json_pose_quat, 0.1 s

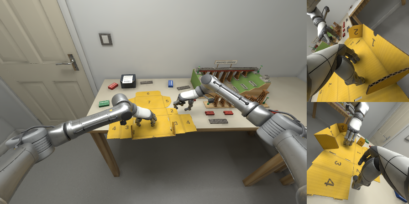R 711 -190 912, 2 17 -99, 12 98 17, 24, tips 15 22 124, 17 78 125, 7 47 79, -11 44 71. L 628 31 869, 16 -1 -99, -10 99 -2, 59, tips 12 -13 135, 25 -89 135, 6 -88 136, -11 -89 131. Base. Camera 138 -3 1481, 75 -2 -66, -2 -100 0
{"right": {"position": [0.711, -0.190, 0.912], "rotation": [0.006, 0.063, 0.994, 0.085], "gripper": 0.024, "thumb": [0.015, 0.022, 0.124], "index": [0.017, 0.078, 0.125], "middle": [0.007, 0.047, 0.079], "ring": [-0.011, 0.044, 0.071]}, "left": {"position": [0.628, 0.031, 0.869], "rotation": [0.082, -0.052, 0.995, -0.007], "gripper": 0.059, "thumb": [0.012, -0.013, 0.135], "index": [0.025, -0.089, 0.135], "middle": [0.006, -0.088, 0.136], "ring": [-0.011, -0.089, 0.131]}, "base": [0.000, 0.000, 0.000]}

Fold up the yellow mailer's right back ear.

{"right": {"position": [0.728, -0.188, 0.900], "rotation": [0.003, 0.037, 0.996, 0.077], "gripper": 0.028, "thumb": [0.015, 0.019, 0.122], "index": [0.017, 0.081, 0.123], "middle": [0.007, 0.047, 0.080]}, "left": {"position": [0.627, 0.033, 0.858], "rotation": [0.078, -0.052, 0.996, -0.004], "gripper": 0.056, "thumb": [0.012, -0.016, 0.135], "index": [0.026, -0.087, 0.136]}}
